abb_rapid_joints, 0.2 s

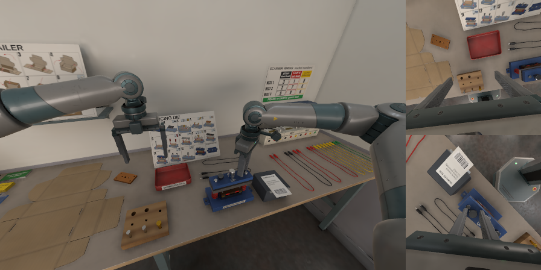R joints 109 55 -102 119 -79 88 -156, 518 -289 954, 0 0 -100, -62 78 0, 36. L joints 107 26 -88 97 106 -97 73, 586 89 1047, 0 0 -100, 0 -100 0, 128. Torso joints 626. Base. Camera 144 -22 1376, 84 -20 -50, -24 -97 0
T_ROB_R: MoveAbsJ [108.9,55.0,-102.3,119.1,-79.4,87.6,-155.7], vmax, fine, tool0;
T_ROB_R: g_MoveTo 36.4;
T_ROB_L: MoveAbsJ [106.9,26.0,-88.3,97.4,106.2,-96.9,72.7], vmax, fine, tool0;
T_ROB_L: g_MoveTo 128.0;
Set_torso [626.3];
Set_base [0.0,0.0,0.0];

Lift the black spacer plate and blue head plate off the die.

T_ROB_R: MoveAbsJ [108.9,54.9,-102.3,119.0,-79.2,87.6,-154.3], vmax, fine, tool0;
Set_base [0.0,0.2,0.0];
